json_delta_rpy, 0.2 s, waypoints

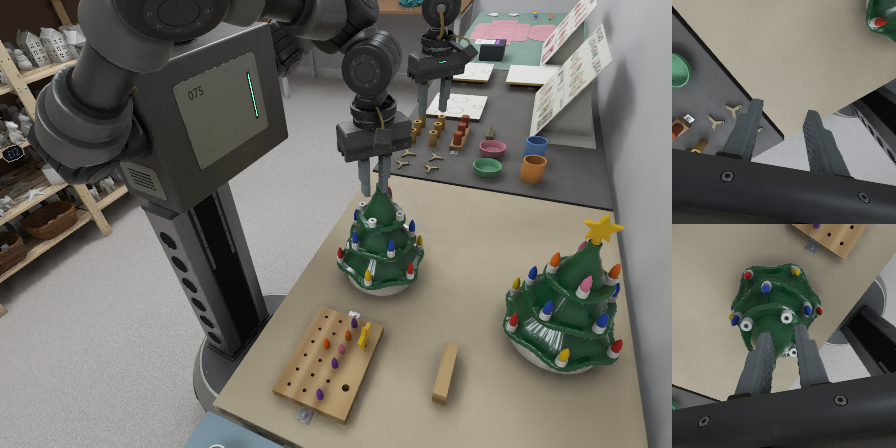R 469 -14 1082, 0 0 -100, -66 -75 0, 21. L 457 301 1098, 0 0 -100, -66 -75 0, 40. Base. Camera 723 -514 1460, -44 64 -63, 86 51 -8

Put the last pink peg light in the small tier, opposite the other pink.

{"right": {"position": {"x": 5.5, "y": -46.1, "z": -26.1}, "rotation": {"roll": 0.0, "pitch": 0.0, "yaw": 24.5}}, "left": {"position": {"x": 0.2, "y": 0.5, "z": -0.1}}, "base": {"forward": 0.1, "left": 0.0, "turn_left": 0.0}}
